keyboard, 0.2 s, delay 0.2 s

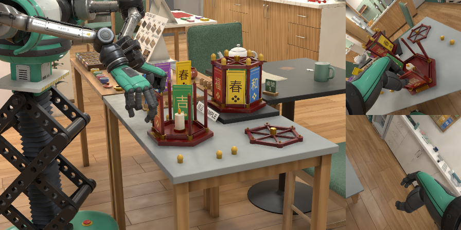R -100 411 1242, 1 100 -1, 77 -2 -64, 50, tips 15 14 124, 24 79 125, 6 80 125, -10 40 66, -22 39 59. L -67 479 1632, 4 100 2, -91 4 -42, 0, tips 16 -37 125, 17 -52 126, 6 -44 64, -10 -43 57, -22 -41 52. Base. Camera 1398, -1 32 95, 100 3 0

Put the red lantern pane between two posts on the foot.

L> f2 q1
